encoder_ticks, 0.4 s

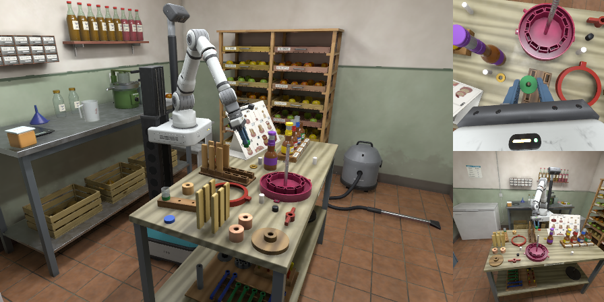R joints 37 27 111 35 29 107, 540 -284 196, 40 5 -92, 12 -99 0, 35. Torso joints 518. Base. Camera 901 -1566 647, -32 88 -35, 94 34 0
2469,2350,3314,2444,2378,3271,35,518,0,0,2048

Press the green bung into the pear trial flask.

2346,2297,3379,2451,2359,3285,27,518,0,0,2048
